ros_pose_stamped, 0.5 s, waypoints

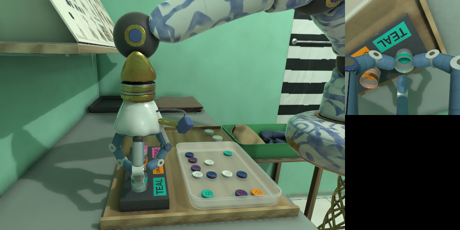R 628 224 863, 0 -1 -100, 82 57 -1, 29, tips 0 -19 132, 21 12 134, -21 12 134. Base. Camera 570 592 1092, 0 -96 -28, -100 0 2
pose: {position: {x: 0.6284, y: 0.2243, z: 0.8629}, orientation: {x: 0.464, y: 0.886, z: -0.004, w: 0.001}}
gripper: {position: 0.0289}
thumb: {thumb_x: 0.0000, thumb_y: -0.0195, thumb_z: 0.1323}
index: {index_x: 0.0206, index_y: 0.0119, index_z: 0.1339}
middle: {middle_x: -0.0208, middle_y: 0.0121, middle_z: 0.1340}
base: {forward: 0.0000, left: 0.0000, turn_left: 0.000}

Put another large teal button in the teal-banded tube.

pose: {position: {x: 0.5073, y: 0.2091, z: 0.8652}, orientation: {x: 0.689, y: 0.722, z: -0.056, w: 0.012}}
gripper: {position: 0.0251}
thumb: {thumb_x: 0.0000, thumb_y: -0.0205, thumb_z: 0.1324}
index: {index_x: 0.0174, index_y: 0.0100, index_z: 0.1322}
middle: {middle_x: -0.0178, middle_y: 0.0106, middle_z: 0.1322}
